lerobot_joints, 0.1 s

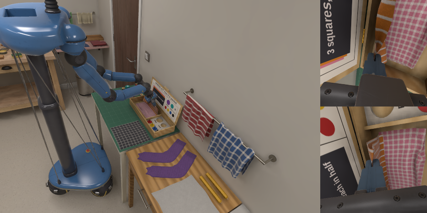R joints -9 23 69 -4 -67 -80, 662 -143 114, 42 0 -91, -91 1 -42, 2. L joints -22 30 57 -11 -64 -65, 664 15 115, 42 0 -91, -91 1 -42, 3. Torso joints 800. Base. Camera -56 -1277 1108, 45 66 -60, 86 -50 10
{"right_j1.pos": -8.5, "right_j2.pos": 22.8, "right_j3.pos": 68.9, "right_j4.pos": -4.0, "right_j5.pos": -67.1, "right_j6.pos": -80.2, "right_grip.pos": 2, "left_j1.pos": -22.4, "left_j2.pos": 30.2, "left_j3.pos": 57.0, "left_j4.pos": -10.5, "left_j5.pos": -64.4, "left_j6.pos": -65.5, "left_grip.pos": 3, "t1.pos": 800.4, "forward.pos": 0.0, "left.pos": 0.0, "turn_left.pos": 0.0}

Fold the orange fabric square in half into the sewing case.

{"right_j1.pos": -8.8, "right_j2.pos": 21.0, "right_j3.pos": 70.1, "right_j4.pos": -4.1, "right_j5.pos": -66.5, "right_j6.pos": -79.9, "right_grip.pos": 0, "left_j1.pos": -22.9, "left_j2.pos": 28.4, "left_j3.pos": 58.4, "left_j4.pos": -10.7, "left_j5.pos": -64.2, "left_j6.pos": -64.8, "left_grip.pos": 5, "t1.pos": 800.4, "forward.pos": 0.0, "left.pos": 0.2, "turn_left.pos": 0.0}
